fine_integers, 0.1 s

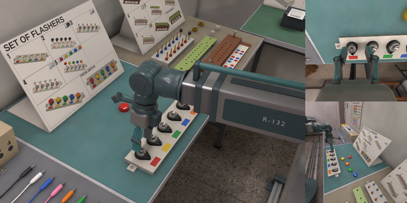R 545 46 55, 0 0 -100, 0 -100 0, 50. Camera 213 649 771, 35 -69 -63, -86 -50 6
54475,4553,5536,-31398,55,11,5030

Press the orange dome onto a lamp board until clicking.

57211,-1227,5762,-31407,52,22,5174
